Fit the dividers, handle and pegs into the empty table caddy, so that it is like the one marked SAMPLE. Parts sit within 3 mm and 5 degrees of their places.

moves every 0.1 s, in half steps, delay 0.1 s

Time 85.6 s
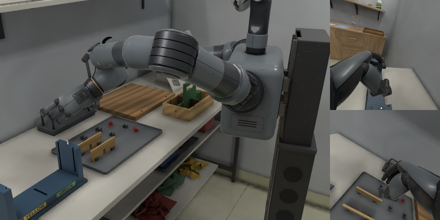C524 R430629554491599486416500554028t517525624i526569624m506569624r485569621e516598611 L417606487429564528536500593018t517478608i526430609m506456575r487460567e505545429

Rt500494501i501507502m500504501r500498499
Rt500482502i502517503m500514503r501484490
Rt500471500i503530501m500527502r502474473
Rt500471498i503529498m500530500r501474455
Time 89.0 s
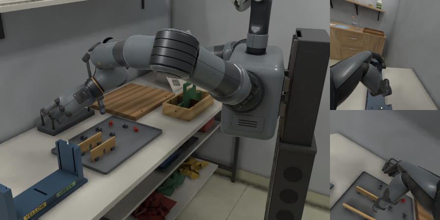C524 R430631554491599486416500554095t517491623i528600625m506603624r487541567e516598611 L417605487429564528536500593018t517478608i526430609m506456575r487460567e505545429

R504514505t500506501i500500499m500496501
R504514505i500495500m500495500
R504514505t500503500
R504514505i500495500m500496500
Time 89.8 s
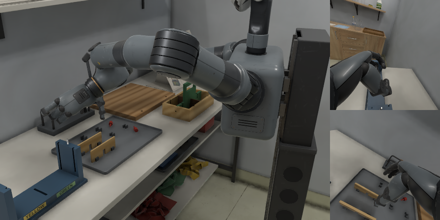C524 R431637556491599486416500554077t517500624i528593625m506594625r487541567e518601614 L417605487429564528536500593018t517478608i526430609m506456575r487460567e505545429

R502514504m500495500
R502514504i500496500m500495500
R504514505t500499500i500495500m500495500
R504514505m500495500
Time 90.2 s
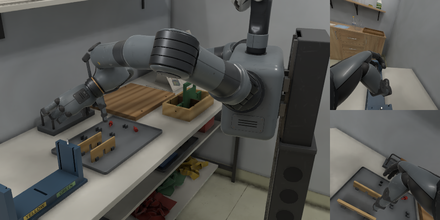C524 R432641557491599486416500554081t517491623i527587625m506588625r487541567e519603615 L417605487429564528536500593018t517478608i526430609m506456575r487460567e505545429

R504514505i500495500m500495500
R504514505i500495500m500495500
R502514504i500495500m500495500
R502514504i500495500m500495500
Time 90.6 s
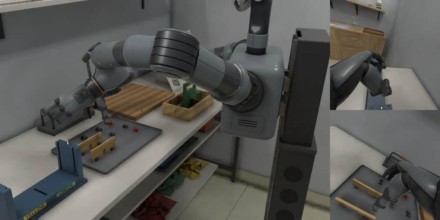C524 R433644558491599486416500554074t517491623i527581625m506582625r487541567e520604616 L417605487429564528536500593018t517478608i526430609m506456575r487460567e505545429

R504514505499500502500i500495500m500495500
R504514505i500495500m500495500
R504514505i500495500m500495500e508516503
R502514504i500495500m500495500e506514502
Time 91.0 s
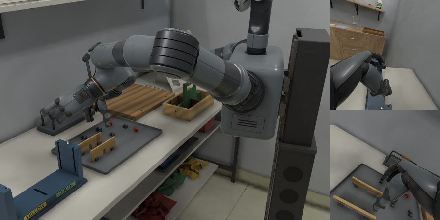C524 R433647559490598486416500554068t517491623i526575625m506576625r487541567e521606617 L417605487429564528536500593018t517478608i526430609m506456575r487460567e505545429

R502514504i499495500m500495500
R504516505i499495500m500495500
R504518505i500495500m500495500
R502518504t500506501i500498499m500498499
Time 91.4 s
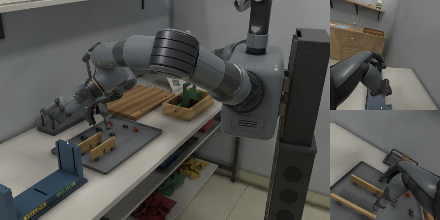C524 R434651560490599486416500554062t517491623i526569625m506570625r487541567e522608617 L417605487429564528536500593018t517478608i526430609m506456575r487460567e505545429

R502518501t500516503i500495499m500495498r500500498
R500516500t500506500i500499500m500498500r500499500
R500510500t500507500r500500501
R502506501t500505498r500500501
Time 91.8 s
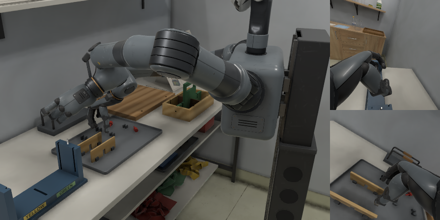C524 R434654561490599486416500554049t517501624i525567624m506567624r487540566e523609617 L417605487429564528536500593018t517478608i526430609m506456575r487460567e505545429

R502502501t500508499
Rt500509499
Rt500512500
Rt500515500
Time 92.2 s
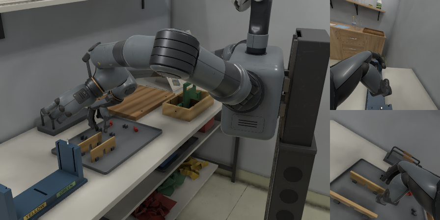C524 R434654561490599486416499554039t517511623i525567625m506567625r487540567e523609617 L417605487429564528536500593018t517478608i526430609m506456575r487460567e505545429

Rt500514500
Rt500507499i500497499m500497499
Rt501515497i499491498m500492497r500500497
R498502499t500503500i500501500m500501500r500499500
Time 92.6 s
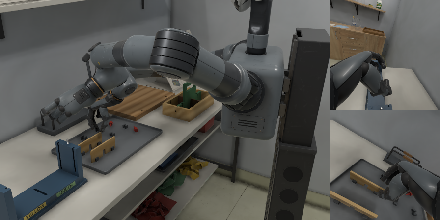C524 R434654561490599486416499554022t517525623i525564624m506564624r487540566e523609617 L417605487429564528536500593018t517478608i526430609m506456575r487460567e505545429

R495510494498498499500t500506500i500499500m500499500r500500499
R489522487t499496502i500506502m500505502r500500502
R489534485i500503501
R489538485
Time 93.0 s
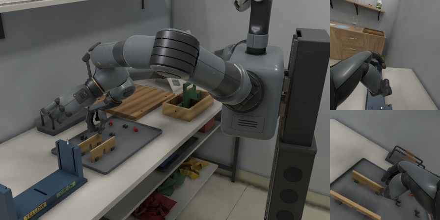C524 R432659559491598485416500553022t517528624i525566625m506566625r487540566e522610615 L417605487429564528536500593018t517478608i526430609m506456575r487460567e505545429

R494530491t500499500
R500516497
R500506500
hold
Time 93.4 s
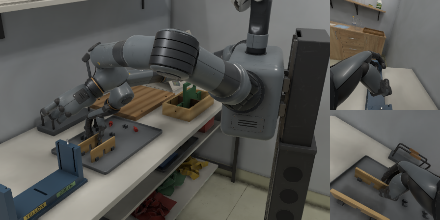C524 R431663557491598485416500554024t517527624i525567625m506567625r487540567e521612613 L417605487429564528536500593018t517478608i526430609m506456575r487460567e505545429

R502500501
R500498500t500503500i500496500m500497500
Rt500505500i499494500m500495500
Rt500505500i499494500m500495500
Rt500505500i499493500m500494500
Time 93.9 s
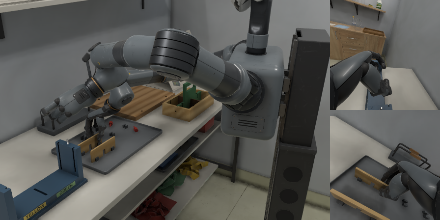C524 R431663557491598485416500554017t517530624i525563625m506564625r487540567e521612613 L417605487429564528536500593018t517478608i526430609m506456575r487460567e505545429

Rt500505500i499493500m500494500
Ri499493500m500494500
Rt500505500i499493499m500494500
Rt500505500m500494500
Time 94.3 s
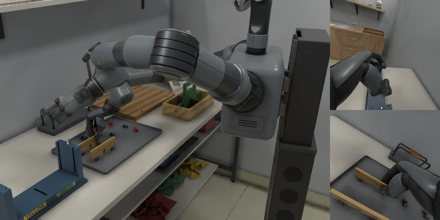C524 R431663557491598485416500554005t517535624i524556625m506557625r487540567e521612613 L417605487429564528536500593018t517478608i526430609m506456575r487460567e505545429

Rt501505498i500496498m500498498
Rt502516494i499491497m500494496r500500498
Rt503525489i499486494m500490493r500500497
Rt504527487i499485493m500488493
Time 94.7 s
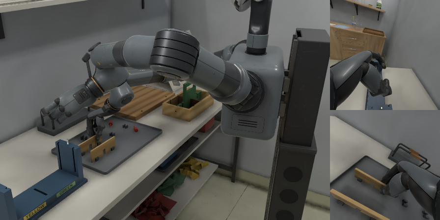C524 R431663557491598485416500554002t517537623i524554625m506555624r487540566e521612613 L417605487429564528536500593018t517478608i526430609m506456575r487460567e505545429

Rt504527488i499484493m500487494r500500497
Rm500488494r500500497
hold
Rr500500497
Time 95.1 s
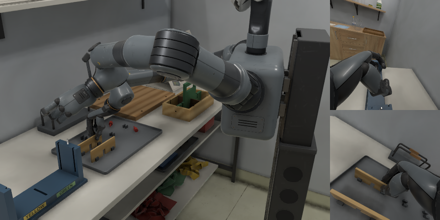C524 R431663557491598485416500554000t517537623i524554625m506554624r487540562e521612613 L417605487429564528536500593018t517478608i526430609m506456575r487460567e505545429

hold
hold
R502494501r500501497
R502484501
R502470501
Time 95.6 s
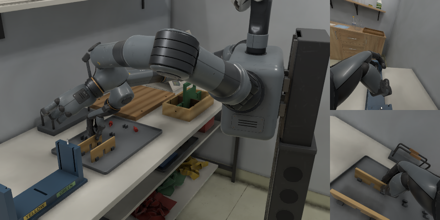C524 R431662558491598485416500554000t517537623i524554625m506554624r487541559e521611613 L417606487429564528536500593018t517478608i526430609m506456575r487460567e505545429

R505458504e501494506
R516456512500508500500i499483493r500501499e505492513
R529462521500514500500
R546470535500522500500
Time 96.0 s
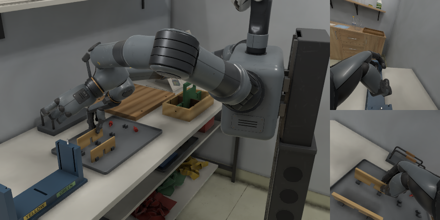C524 R434654559490598485418500557000t517537623i524554625m506554624r487542557e522609617 L417606487429564528536500593018t517478608i526430609m506456575r487460567e505545429

R561480546500530500500
R569486552500534500500e529486545
R572490554500534500500e525462547
R572492554502536501500e523450546
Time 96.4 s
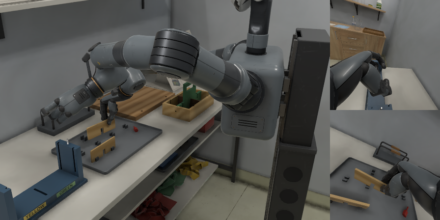C524 R447649569486598488432499573000t517537623i524554625m506554624r486542557e528605626 L417605487429564528536500593018t517478608i526430609m506456575r487460567e505545429

R572492554503536500500e521446540 L500500500
R573492553501536498500e522444535
R575490554501536498500e524444532
R574490555501536498500e526446529
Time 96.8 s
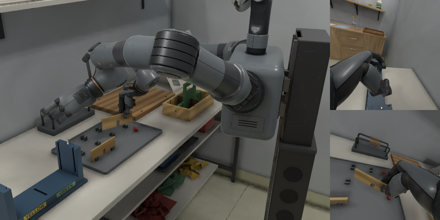C524 R463647580482598493454498589000t517537623i524554625m506554624r486542557e533593634 L417605487429564528536500593018t517478608i526430609m506456575r487460567e505545429

R574490555502536497500e527448527
R574490555502536497500e528444523
R572490554503536500500e530444519
R570490553503534500500e532444518 Le501502498
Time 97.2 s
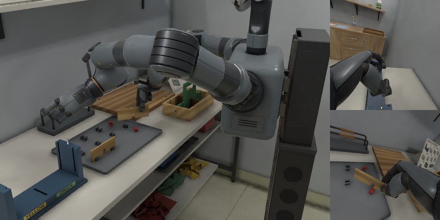C524 R479645592481598499479497598000t517537623i524554625m506554624r486542557e540581640 L417605487429564528536500593018t517478608i526430609m506456575r487460567e505545429

R572490554502534497500e537450517
R571488556502536497500e542450518
R571492556501536498500e547468517
R572490554503536500500e553478519
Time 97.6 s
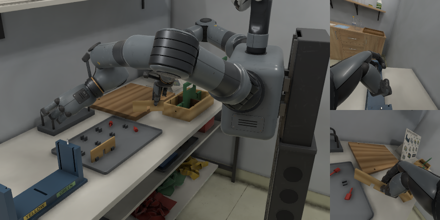C524 R494642603482598505505496600000t517537623i524554625m506554624r486542557e550572644 L417606487429564528536500593018t517478608i526430609m506456575r487460567e505545429

R572490554503538500500e558488519
R570488553502536497500
R570490553502536497500
R567492551501534498500
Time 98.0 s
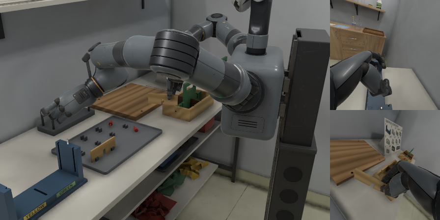C524 R510640614485598511531494595000t517537623i524554625m506554624r486542557e564569648 L417605487429564528536500593018t517478608i526430609m506456575r487460567e505545429

R562496547501532498500
R549504538501524498500
R533510526501518498500
R518510513501510498500
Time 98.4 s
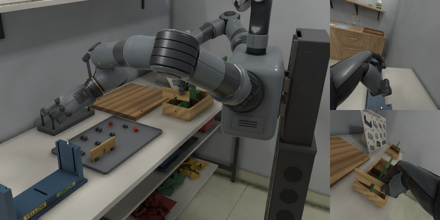C524 R523640624487598515550493586000t517537623i524554625m506554624r486542557e576568649 L417605487429564528536500593018t517478608i526430609m506456575r487460567e505545429

R506510505
R500506500
hold
R500500500
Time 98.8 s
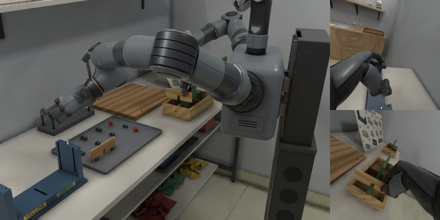C524 R524642625489598515552493585000t517537623i524554625m506554624r486542557e576568649 L417606487429564528536500593018t517478608i526430609m506456575r487460567e505545429

hold
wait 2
R505502504502502501500
R510504510502504504500
R517508514501504506500
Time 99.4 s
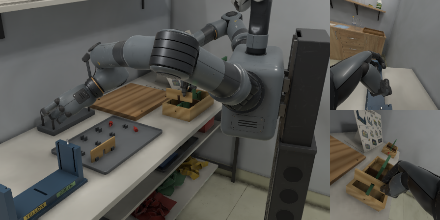C524 R525642626488598517554492584000t517537623i524554625m506554624r486542557e577568649 L417606487429564528536500593018t517478608i526430609m506456575r487460567e505545429

R520510517503504507500
R518508516503504507500
R512506511
R505504506
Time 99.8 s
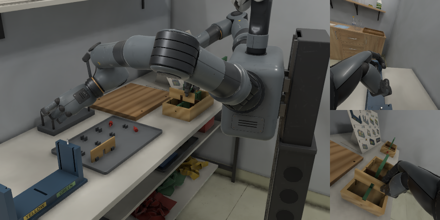C524 R529644629484597518556494583000t517537623i524554625m506554624r486542557e583567649 L417605487429564528536500593018t517478608i526430609m506456575r487460567e505545429

hold
hold
hold
hold
R499500502498502499500
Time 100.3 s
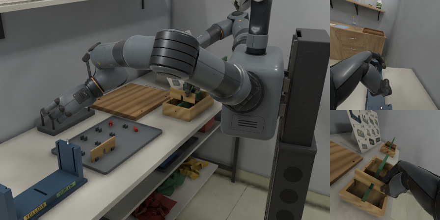C524 R529644629484597518556494583000t517537623i524554625m506554624r486542557e583567649 L417605487429564528536500593018t517478608i526430609m506456575r487460567e505545429

R496504502493502493500
R493506503491502491500
R496506502495500494500
R499506502498500496500
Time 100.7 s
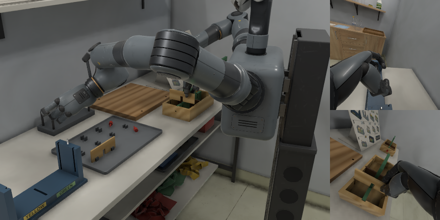C524 R528645630489598514557495582000t517537623i524554625m506554624r486542557e582568649 L417606487429564528536500593018t517478608i526430609m506456575r487460567e505545429

R500506503498504496500i499482492m500489495r500501500
R499506502
R497506500498500496500
R497504500
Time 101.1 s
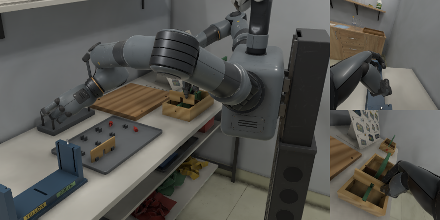C524 R528647630492599513558494582000t516537623i524553625m506554625r486543556e581568650 L417605487429564528536500593018t517478608i526430609m506456575r487460567e505545429

hold
hold
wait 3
R499500502
R498502503498500499500
